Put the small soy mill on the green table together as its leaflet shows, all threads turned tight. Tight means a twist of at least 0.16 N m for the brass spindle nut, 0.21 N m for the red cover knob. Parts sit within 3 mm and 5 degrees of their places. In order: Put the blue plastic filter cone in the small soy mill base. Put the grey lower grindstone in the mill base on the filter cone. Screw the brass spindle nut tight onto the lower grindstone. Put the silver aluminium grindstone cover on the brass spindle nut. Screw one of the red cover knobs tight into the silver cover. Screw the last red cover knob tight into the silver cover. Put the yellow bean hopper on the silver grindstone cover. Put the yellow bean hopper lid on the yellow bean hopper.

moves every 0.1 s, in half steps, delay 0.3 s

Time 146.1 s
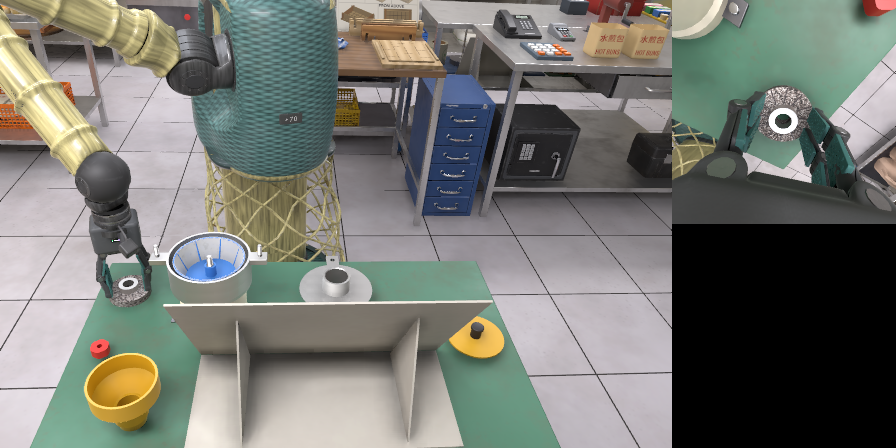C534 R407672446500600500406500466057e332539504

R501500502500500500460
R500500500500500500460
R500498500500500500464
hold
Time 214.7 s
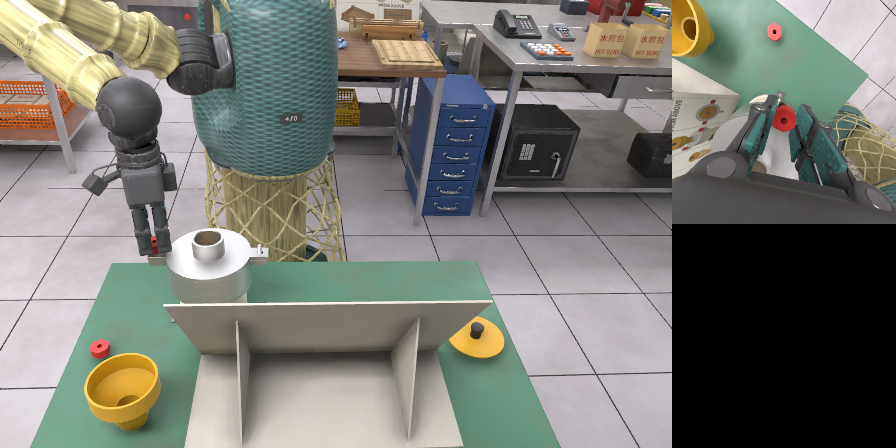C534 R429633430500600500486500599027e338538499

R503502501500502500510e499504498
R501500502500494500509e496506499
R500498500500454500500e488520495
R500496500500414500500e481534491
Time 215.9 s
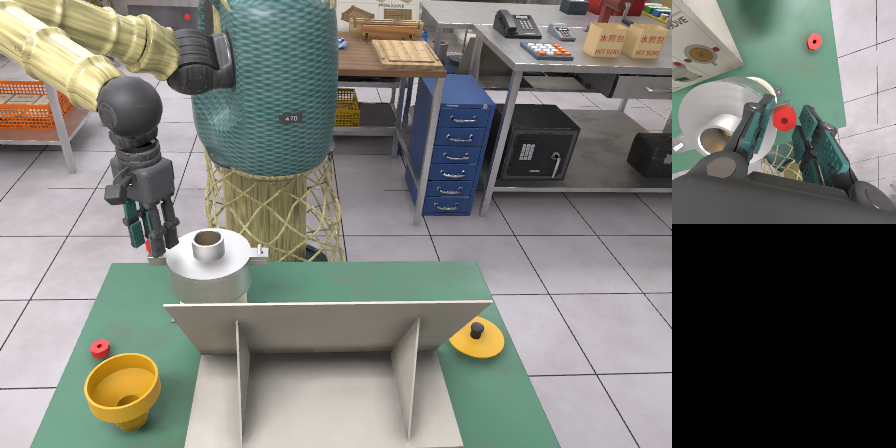C534 R430632430500600500406500535036e332550496

R503500501500394500500
R501500502500396500500e492524494
R500500500500396500500
R502500499500396500500e494522494
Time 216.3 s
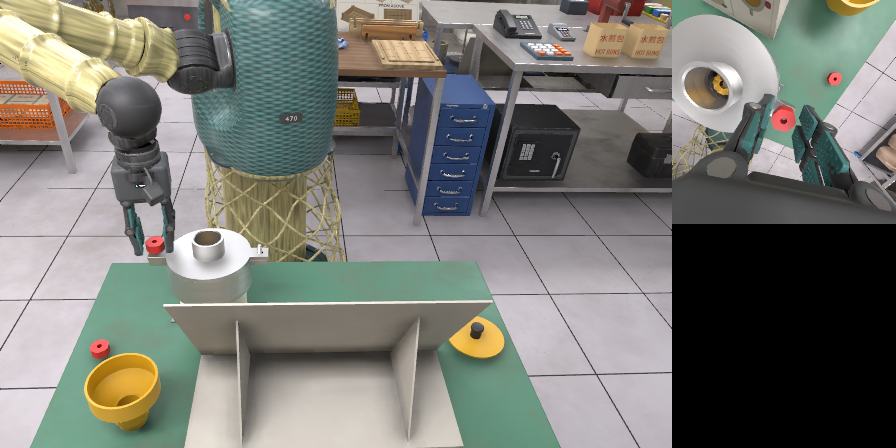C534 R430632430500600500409500458036e330555494

R503500501500396500500
R501500502502396499500e494520495
R501498502502396499500
R502500499500396500500e496518495
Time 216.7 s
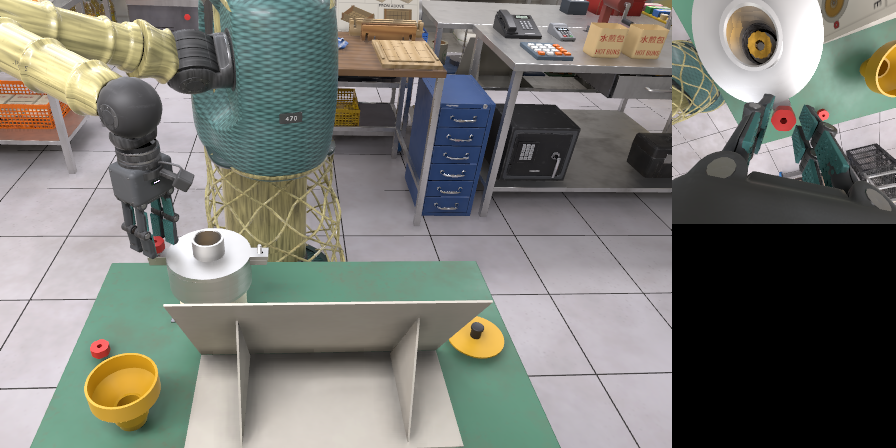C534 R430632430500600500466500406036e328560493

R502500499500394500500
R501500502500396500500
R501498502500396500500e495516497
R503500501500396500500
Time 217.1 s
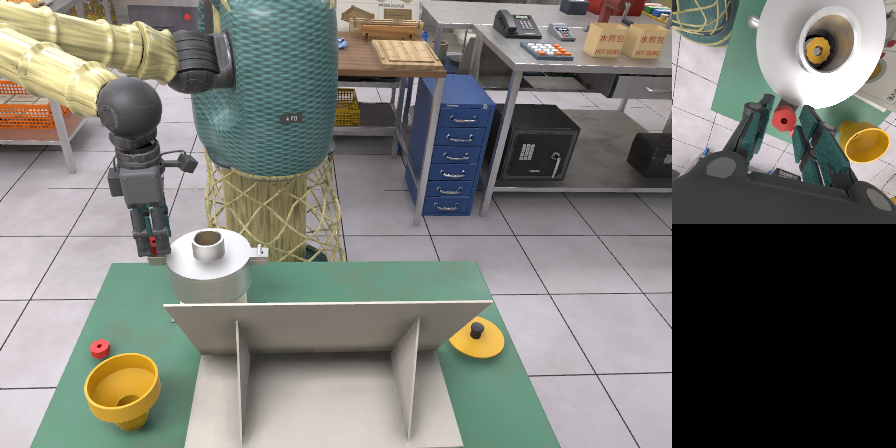C534 R430633430500600500542500409036e328563492

R502500499502396499500
R500500500502396499500e498518494
R501500502500396500500
R501500502500396500500
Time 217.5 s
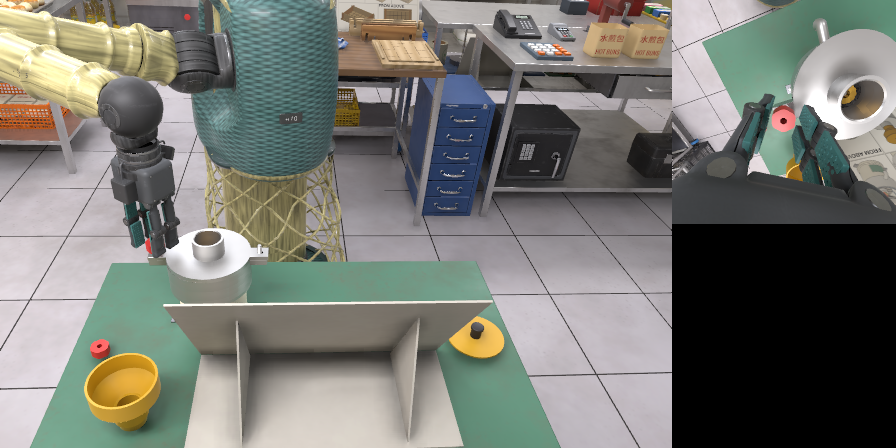C534 R430633430500600500594500466036e327566491

R502498499500426500500
R502498499500468500500
hold
hold
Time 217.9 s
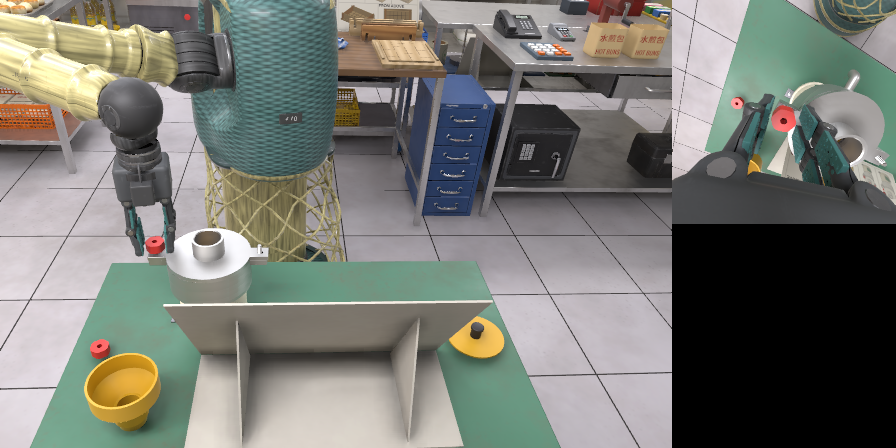C534 R429633430500600500592500540036e326568491

R501500502500502500464
R503498501
hold
hold
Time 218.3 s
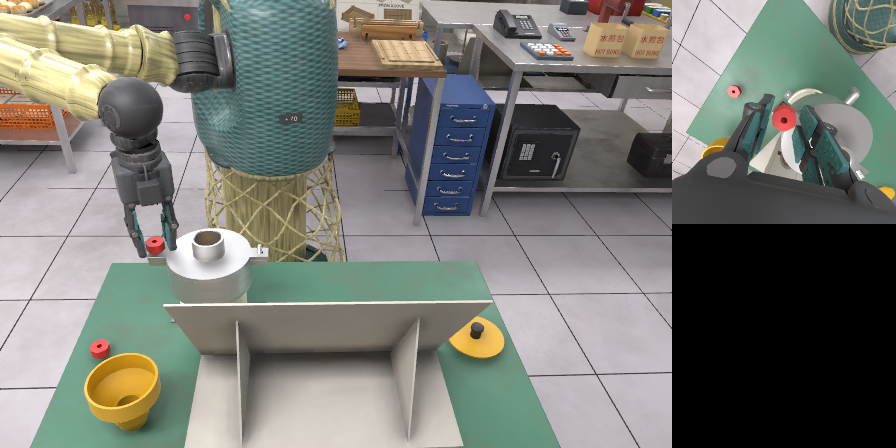C534 R429633430500600500589500546036e326568491

hold
R503498501500530500500e496502501
R503498501500574500500
R503498501500600500500e501492502
R503498501498604501500
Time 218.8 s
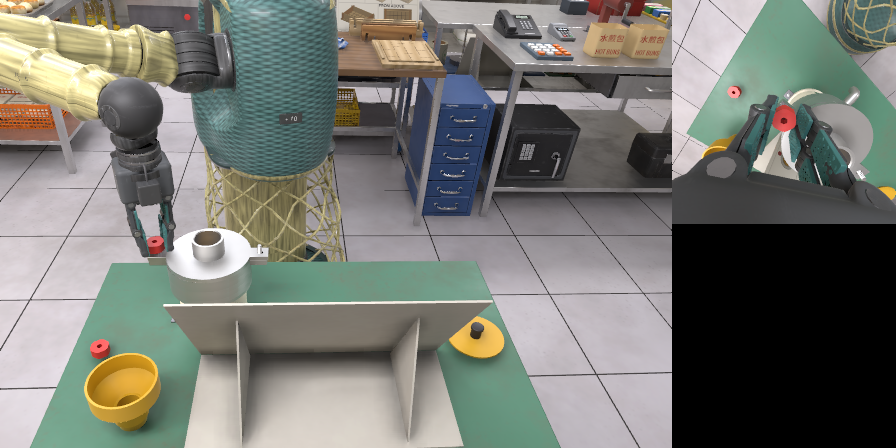C534 R429633430500600500590500544027e326569491

R503498501498604501500
R503498501498604501500e503488503
R503498501500606500500
R503498501500606500500
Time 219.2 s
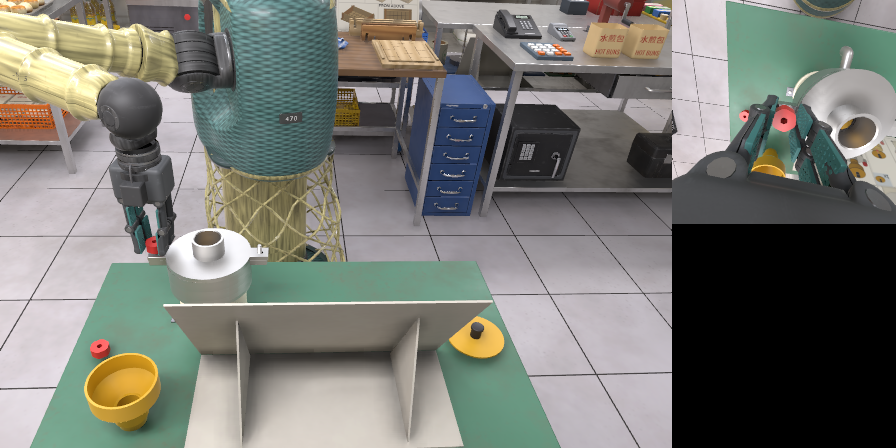C534 R429633430500600500596500473027e327566491

R503498501498604501500e503486503
R503498501498604501500
R503498501500604500500
R503498501500604500500e505486503
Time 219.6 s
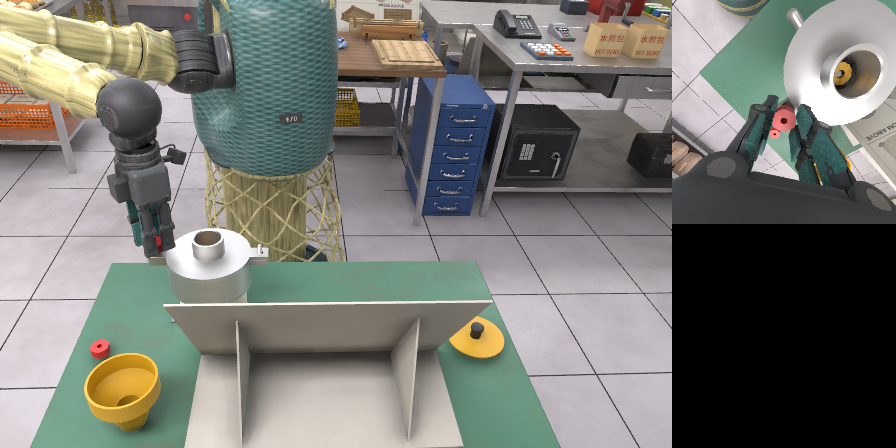C534 R429633430500600500549500413027e327563492

R503498501498604501500
R503498501498604501500e506484505
R503498501498606501500
R503498501498606501500e508480504
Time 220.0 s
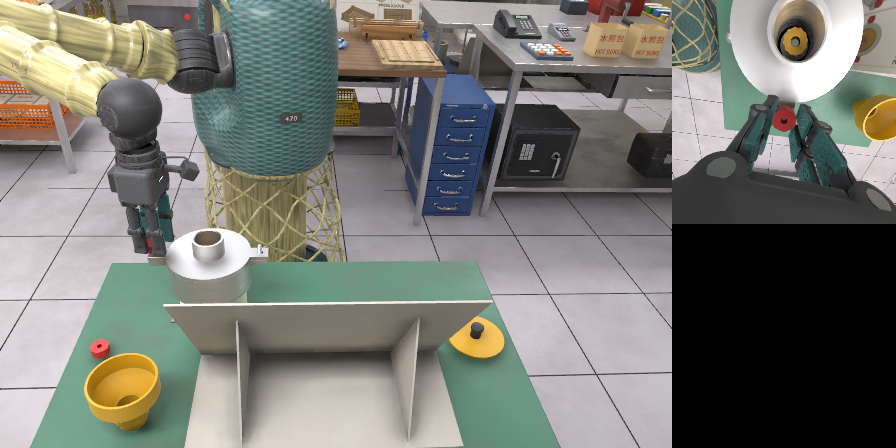C534 R429633430500600500473500404027e328559493

R503498501498604501500
R503498501499604503500e511478503
R503498501499604503500
R503498501498604501500
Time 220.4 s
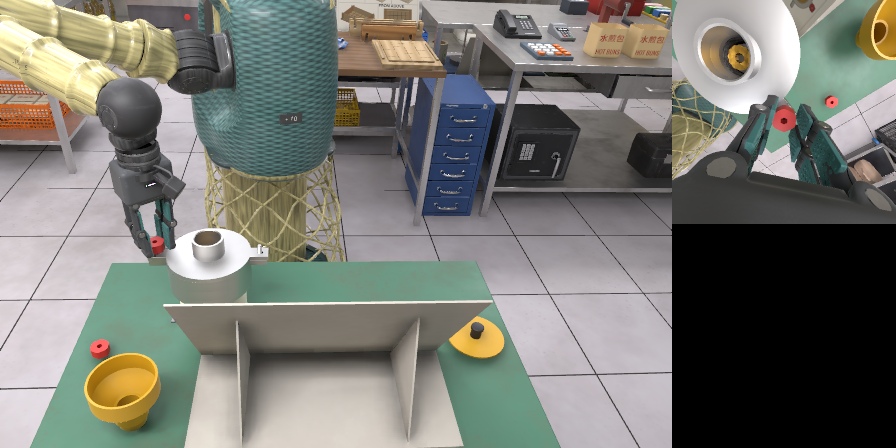C534 R429633430500600500412500452027e330555494

R503498501498606501500e513472507
R501498502500606500500
R501498502500604500500e513472507
R501498502501604502500
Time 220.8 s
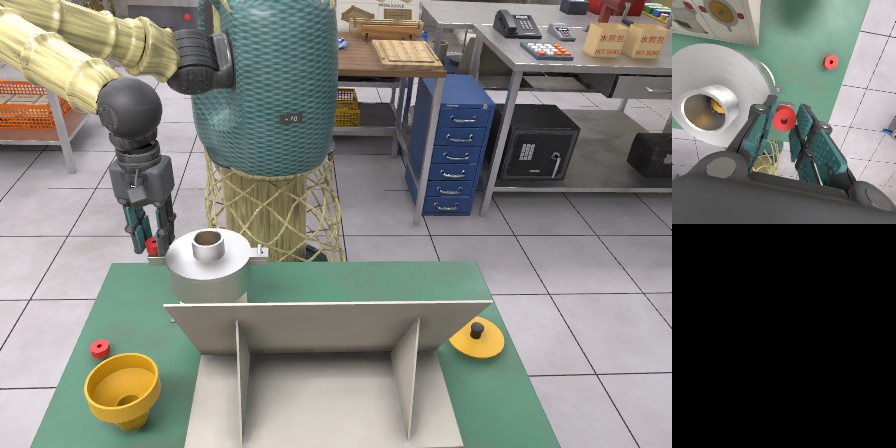C534 R429633430500600500404500528027e332549496

R501498502501606502500e519468507
R501498502499606503500
R501498502499588503500e519468509
R501498502501546502500
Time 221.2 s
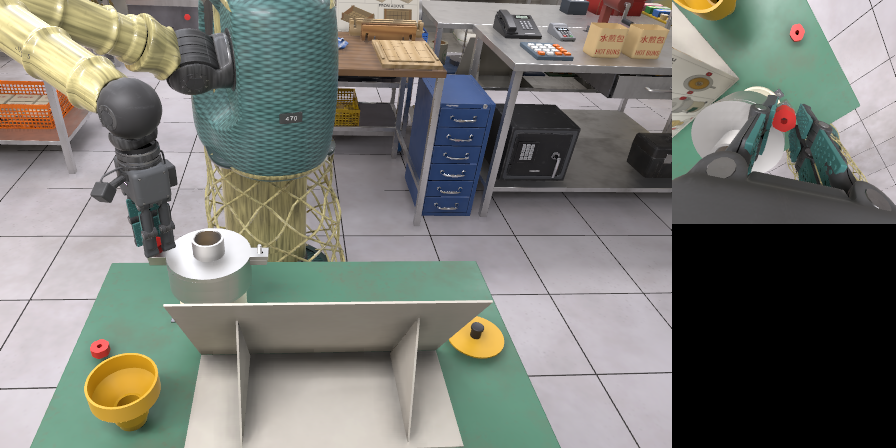C534 R429633430500600500452500588027e335543497

R501498502500514500500
hold
hold
R501498502500500500510
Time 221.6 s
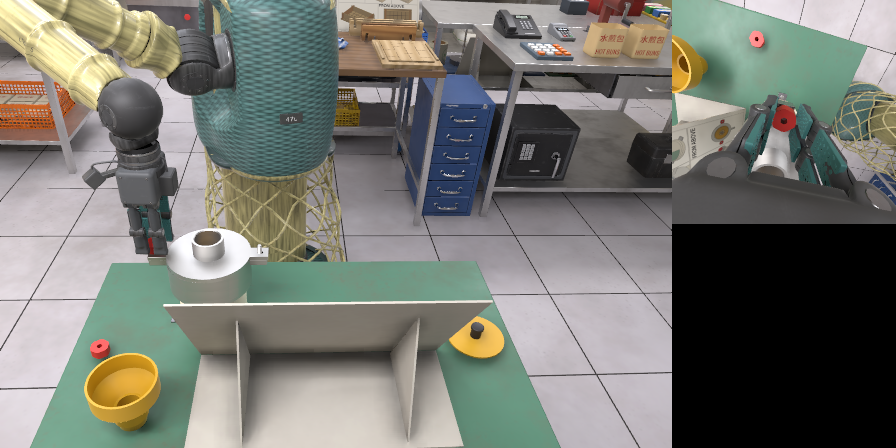C534 R429633430500600500501500600027e338539499

R501498502500500500509
hold
hold
R502500499500482500500
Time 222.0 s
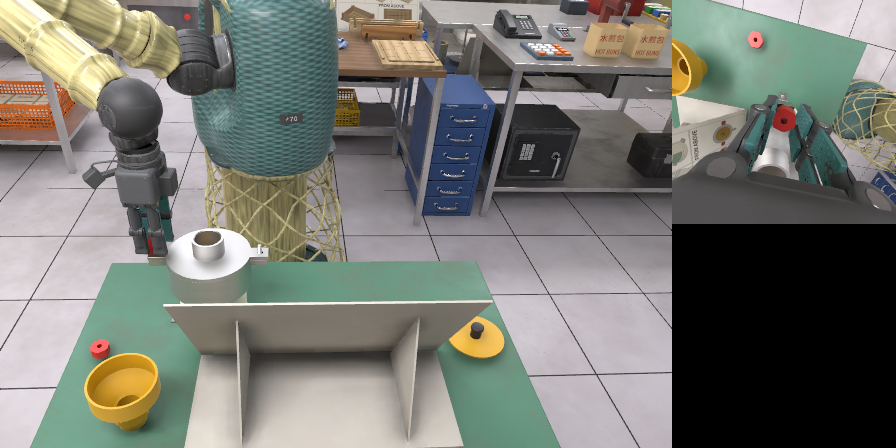C534 R429633430500600500501500600034e338539499

R502500499500442500500e489520493
R502500499500410500500e482534489
R500500500502398499500
R501500502502396499500e482534491
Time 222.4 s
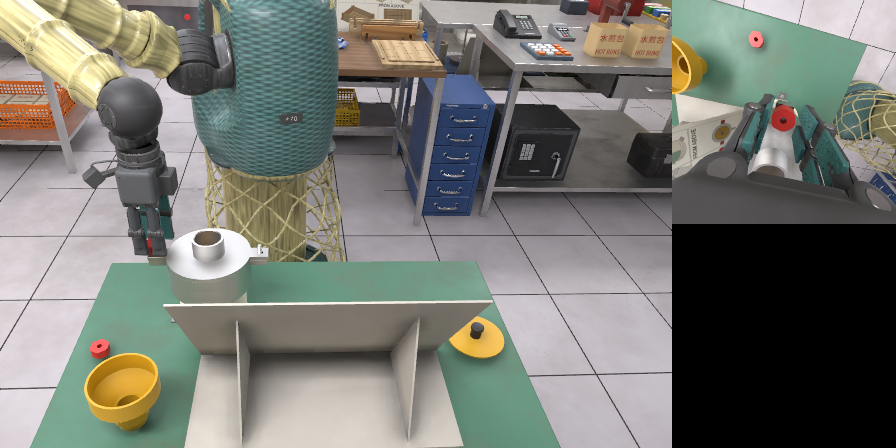C534 R429633430500600500490500600036e337540498

R501498502500394500500
R500500500500396500500e487532491
R500500500500396500500
R503500501500396500500e489528493
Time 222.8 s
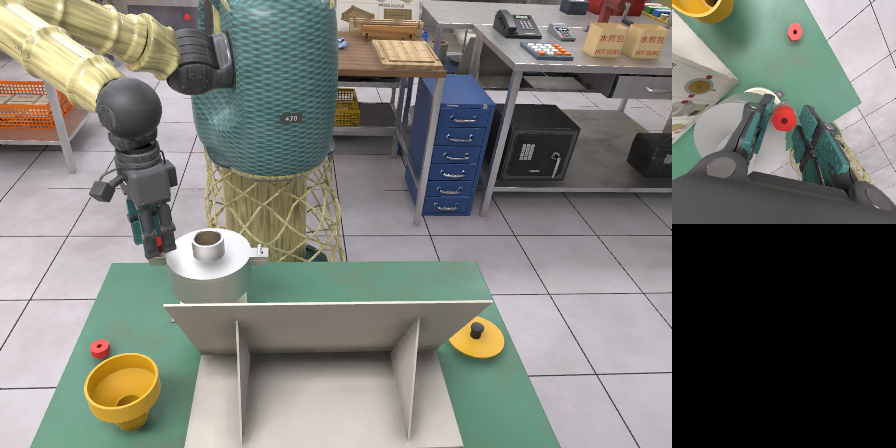C534 R430633430500600500424500565036e333548496

R503498501500396500500
R503500501500396500500e491526492
R500500500502396499500
R500500500502394499500e494522494
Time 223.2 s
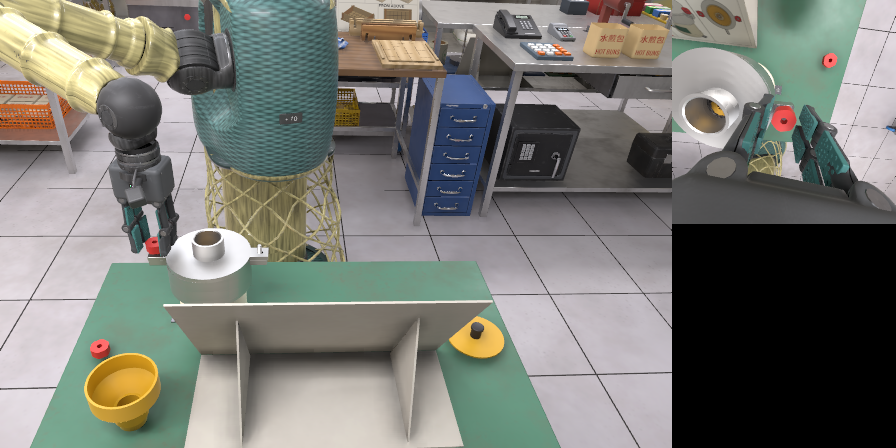C534 R429633430500600500400500492036e331553495

R502500499500394500500
R503500501500396500500e494522494
R501498502500396500500
R500500500500396500500e494520495
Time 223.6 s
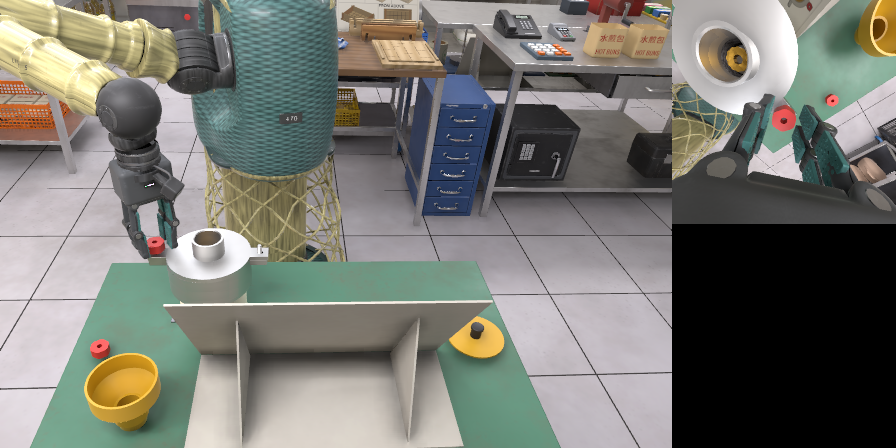C534 R429633430500600501436501423036e329558493

R502498499500396500500
R503500501500396500500e496518495
R501498502500396500500
R501500502502396499500
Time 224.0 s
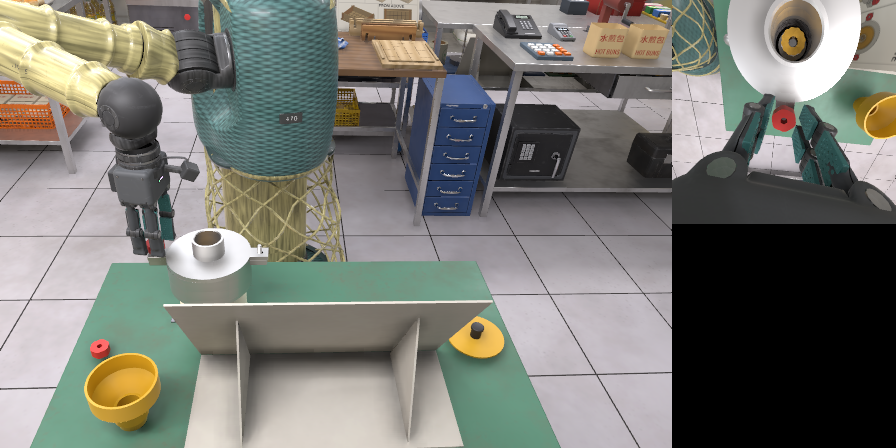C534 R429633430500600500508500400036e328562492

R500500500502396499500e496518495
R502500499500394500500
R501500502500396500500
R503498501500396500500e497514497
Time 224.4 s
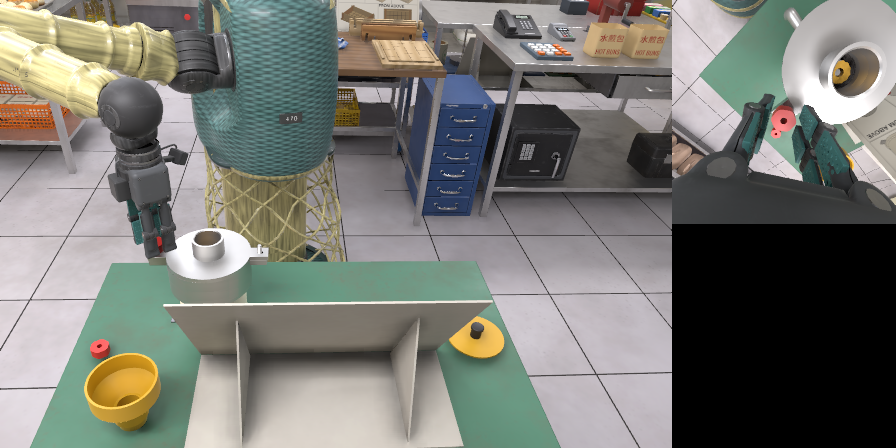C534 R430633430500600500577500436036e327565491

R503498501502396499500
R500500500502400499500
R500500500500436500500
R501500502500476500500
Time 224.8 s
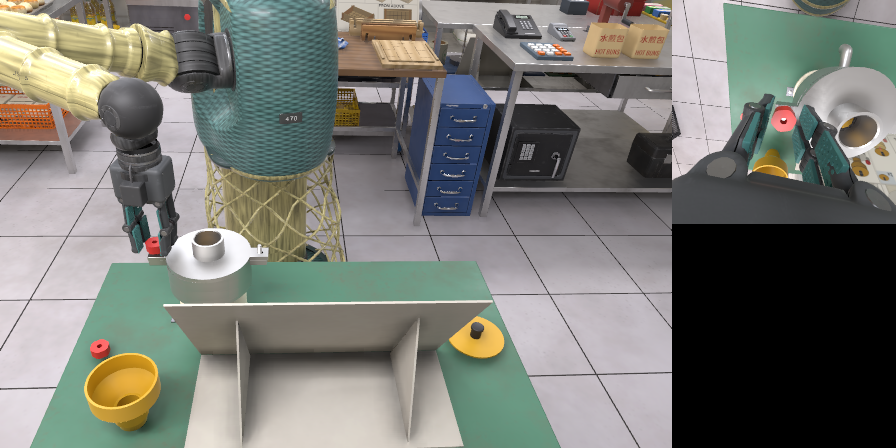C534 R430633430500600500600500509036e326568491

hold
hold
R502498499500500500464
hold
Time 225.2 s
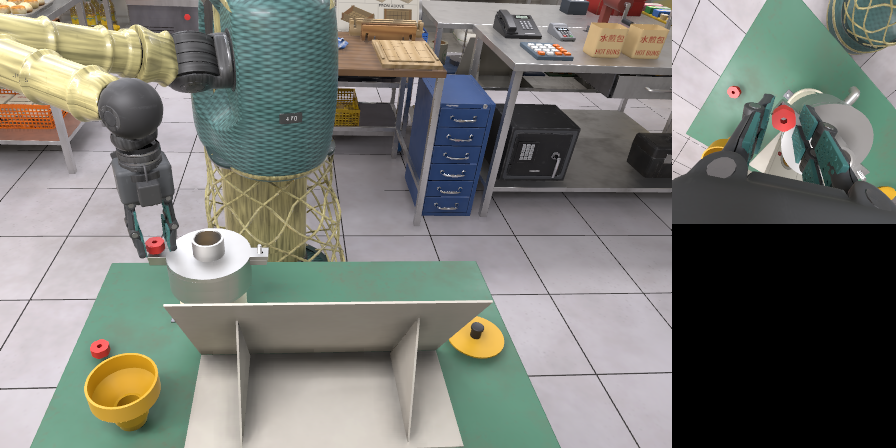C534 R429633430500600500589500546036e326569491

hold
hold
R501500502500506500500
R501500502500540500500e498502501
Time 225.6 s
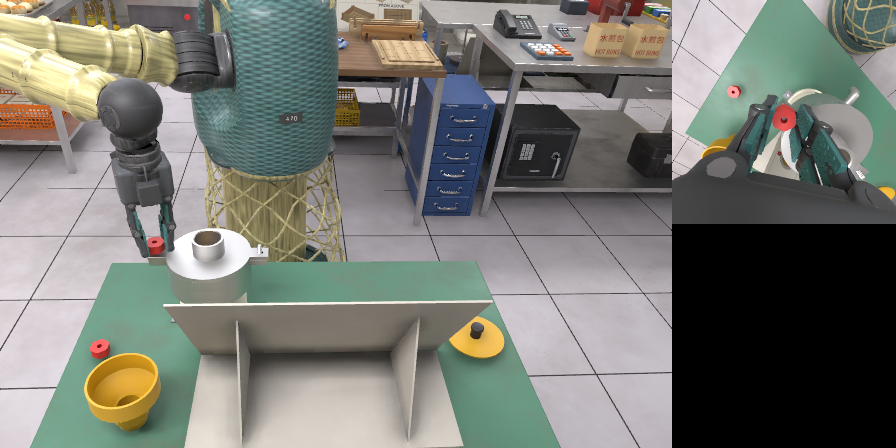C534 R429633430500600500589500546027e326569491

R501500502498580501500
R503500501498600501500e501494502
R503500501498604501500
R503500501500604500500
